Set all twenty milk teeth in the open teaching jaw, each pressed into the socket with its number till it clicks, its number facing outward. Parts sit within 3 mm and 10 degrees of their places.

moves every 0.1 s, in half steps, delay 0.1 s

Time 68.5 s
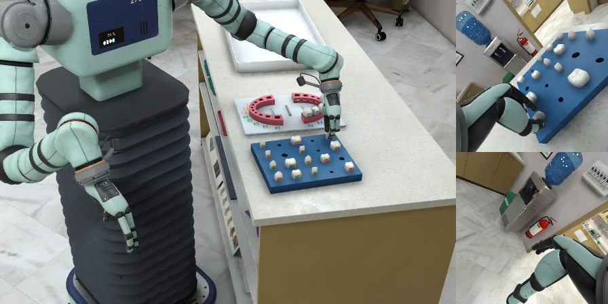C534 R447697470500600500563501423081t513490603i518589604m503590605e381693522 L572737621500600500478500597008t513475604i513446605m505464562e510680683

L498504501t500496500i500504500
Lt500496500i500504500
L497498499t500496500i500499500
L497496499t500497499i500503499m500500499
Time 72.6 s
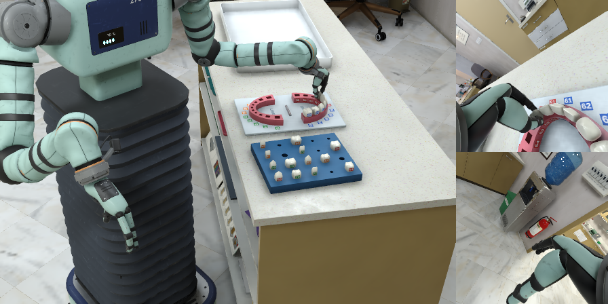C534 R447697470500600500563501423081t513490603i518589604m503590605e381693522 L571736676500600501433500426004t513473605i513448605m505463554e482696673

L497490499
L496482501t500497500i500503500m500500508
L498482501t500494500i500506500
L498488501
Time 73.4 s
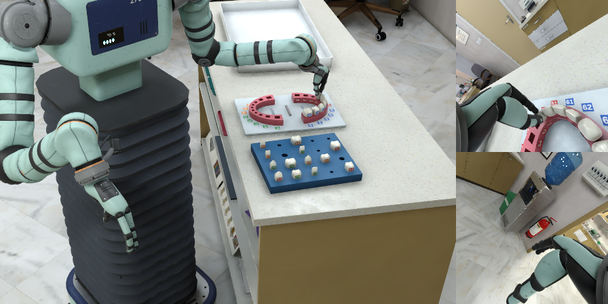C534 R447697470500600500563501423081t513490603i518589604m503590605e381693522 L571733676500600500433500426000t513468605i513451606m505463562e482697672

L500498500t501494497m500500497
L500500500t501491497i502510497
L498504501i501508498m500500497
L497510499
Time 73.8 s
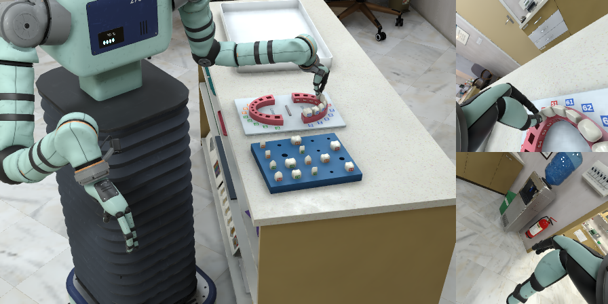C534 R447697470500600500563500423081t513490603i518589604m503590605e381693522 L571733676500600500433500426000t512467604i514454606m505463560e482696672

L497518499m500500497
L498524501
L498524501498500501500
Lm500500498
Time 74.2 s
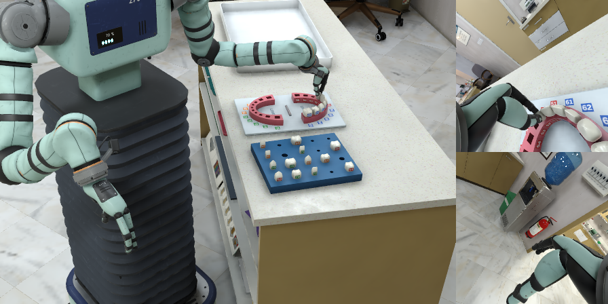C534 R446697470500600500563500423081t513490603i518589604m503590605e381693522 L571734676501600501433501426000t512467604i513453606m505463557e482696673

hold
hold
L498488501t501496499i501505499
L498456497498502504500t501500500i500501500m500500501e503500501
L490450475498516501500t500503500i500499500e493496507
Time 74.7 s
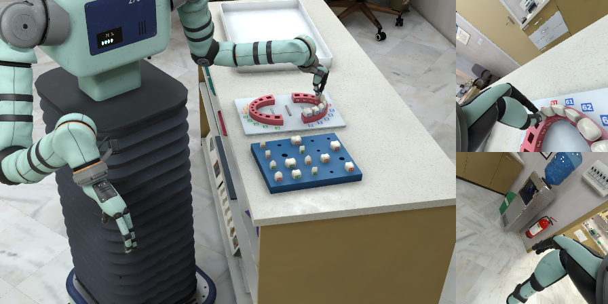C534 R446697470500600500563501423081t513490603i518589604m503590605e381693522 L571732676500600500433500426000t513464604i514454606m506463555e482697672

L476462446500532500500t499507501i499494500m500500503e479496512
L463472414500552500500t500512500i499490499m500500504e467492520
L456480388500568500500t500512500i499489499m500500504e466488525
L452488378500574500500m500501503e474484530
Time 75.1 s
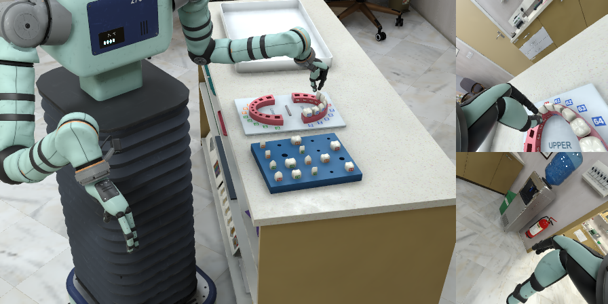C534 R446697470500600500563501423081t513490603i518589604m503590605e381693522 L566724661500600501414501450005t512473604i513448605m506463559e476695676

L452494378498574501500m500500503e487482531
L453496377497574502500e503482527
L453496377497576502500
L452496375498576501500
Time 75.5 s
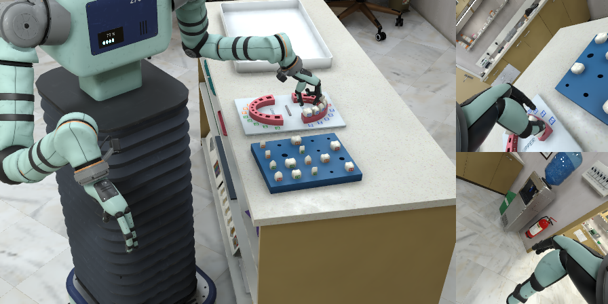C534 R447697470500600500563500423081t513490603i518589604m503590605e381693522 L556723634500600501400500504014t512479604i512441605m506463562e476692682

L452496375498576501500
L452498375497576502500
L452500375497576502500
L453500377497574502500
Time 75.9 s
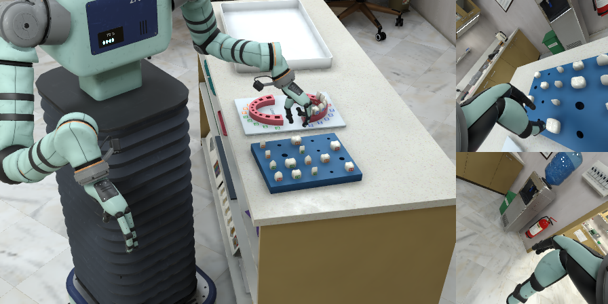C534 R446697470500600500563501423081t513490603i518589604m503590605e381693522 L545723606501600501418500557015t512480604i512441605m506463562e489691680

L453500380498574501500
L457500389498570501500
L462502400497562502500
L470506424497546502500
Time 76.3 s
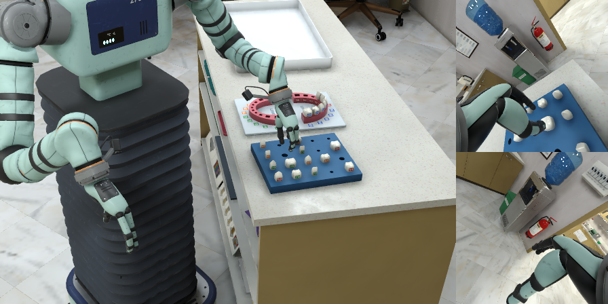C534 R447697470500600500563501423081t513490603i518589604m503590605e381693522 L536724581501600501459499591015t512480604i512441605m506463562e506691669

L479510451498530501500
L489512476498516501500
L496510493498506501500
hold
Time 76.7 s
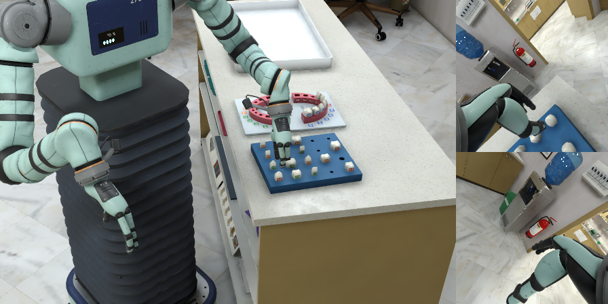C534 R447697470500600500563501423081t513490603i518589604m503590605e381693522 L532727571500600500477500597015t512480604i512441605m506463562e510691664

L498500501
hold
hold
L498516501
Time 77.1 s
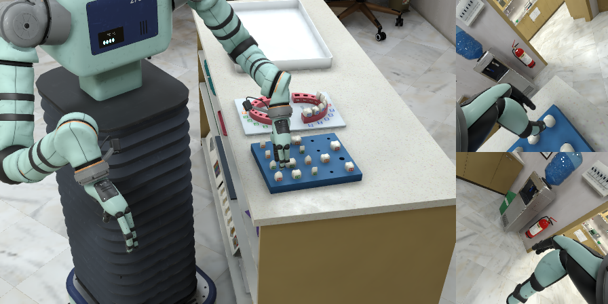C534 R447697470500600500563501423081t513490603i518589604m503590605e381693522 L532728571500600500477500597015t512480604i512441605m506463562e510691664

L498534501
L499538503
L499534503t500498500i500502500
L498524501t500496500i500504500
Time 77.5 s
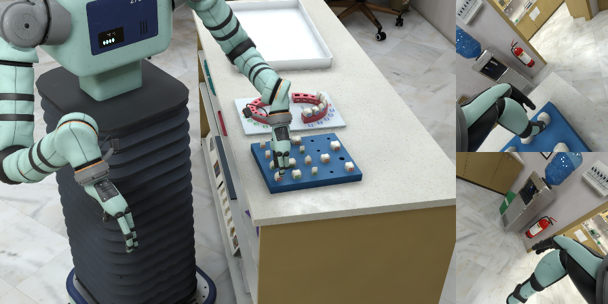C534 R446697470500600500563501423081t513490603i518589604m503590605e381693522 L532735571500600500477500597015t512480604i512441605m506463562e507692664

L498514501
Lt500496500i500504500
L498498501i500504500
Lt500497500i500504500
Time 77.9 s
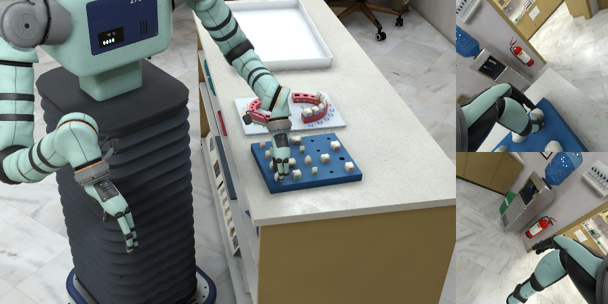C534 R447697470500600500563501423081t513490603i518589604m503590605e381693522 L532738571500600500477500597008t513475604i513446605m506463562e507693664

L498496501t500501500i500501500
L498490501t501497499i501504499m500500499
L498480501t501494498i501506498m500500497e499502498
L498468501
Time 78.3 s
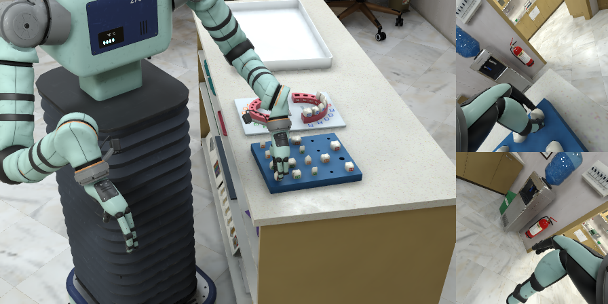C534 R447697470500600500563501423081t513490603i518589604m503590605e381693522 L532736571500600500477500597007t513475604i513447605m506463561e506693664

L498456501t500494499m500500497
L500450500m500500497
L501452504500498500500
L507460529500484500500m500500497
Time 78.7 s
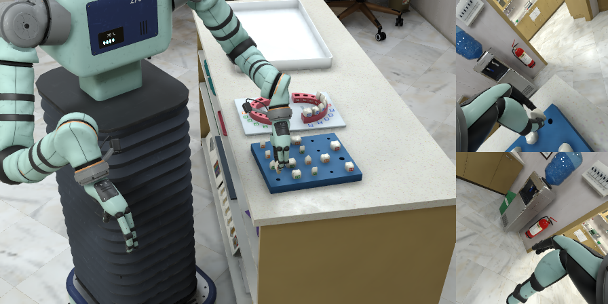C534 R447697470500600500563501423081t513490603i518589604m503590605e381693522 L532727572500600500477500597007t513475604i513447605m506463557e509691665

L518468558500464500500
L527474590500442500500e440502555
L535480616500426500500e415504560
L540488627502418499500
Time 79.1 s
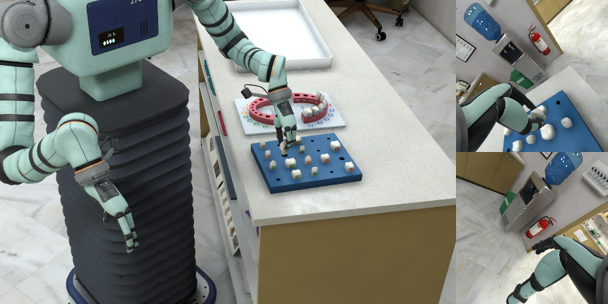C534 R447697470500600500563501423081t513490603i518589604m503590605e381693522 L538721590499600499440500580006t513474604i513447605m506463555e498691677

L540494627502416499500i501506499m500499499
L540498627502416499500
L540498627502416499500
L541498629503416498500
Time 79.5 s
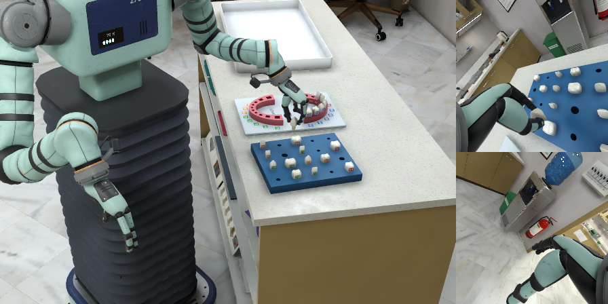C534 R446697470500600500563501423081t513490603i518589604m503590605e381693522 L547720618499600498404500528007t513474604i513447605m506462554e479692682

L540498630504416499500
L538500628503416501500
L540502627503416501500
L540502627504416499500e509522460
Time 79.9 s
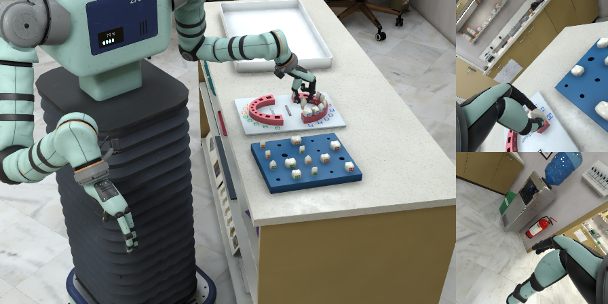C534 R446697470500600500563500423081t513490603i518589604m503590605e381693522 L557720647499600499406499466007t513474604i513447605m506462554e472696675

L539504626504418499500
L536504618502424499500
L531506602502432499500
L523508576503448501500
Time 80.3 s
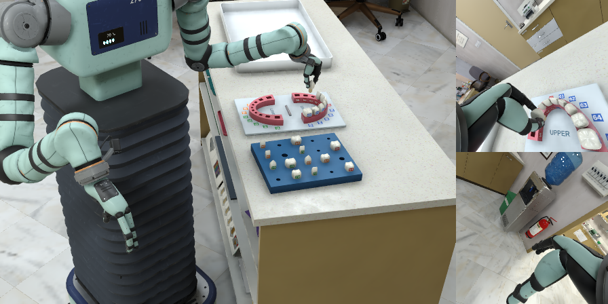C534 R447697470500600500563500423081t513490603i518589604m503590605e381693522 L565722672500600498440499420007t513474604i513447605m506462554e480699667

L516512552503464501500e530500492
L506512527504482499500
L501508509
L498504501
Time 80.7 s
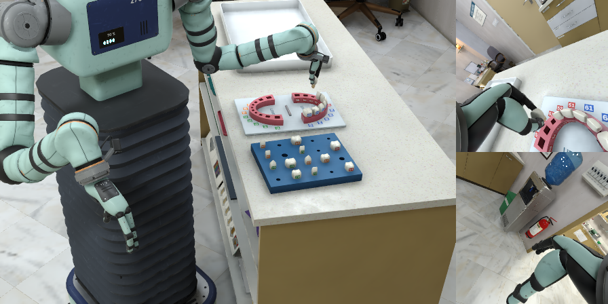C534 R447697470500600500563501423081t513490603i518589604m503590605e381693522 L567724679500600500453500412007t513474604i513447605m506462554e484699666

hold
hold
Lt502494498
L498500501500498500500
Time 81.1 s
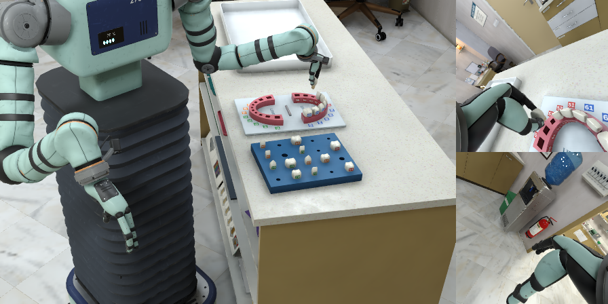C534 R447697470500600500563501423081t513490603i518589604m503590605e381693522 L567725679500600501453500412007t513474604i513447605m506462554e484699666

L498514501499494498500
L499526498499492498500
L499526498500494500500
L498524501
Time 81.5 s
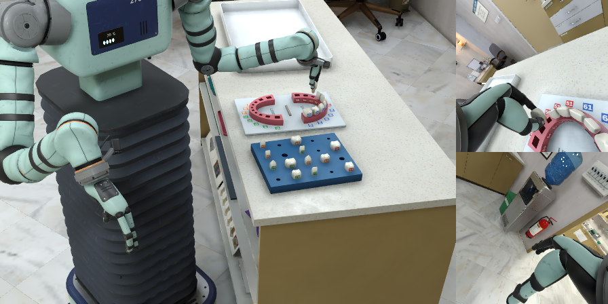C534 R447697470500600500563501423081t513490603i518589604m503590605e381693522 L567730679500600500458500409007t514474604i513447605m506462554e483700665

L498520501
L498518501t500496499i501504498
L498516501t500499500i500501500
L498514501t500501500i500499500
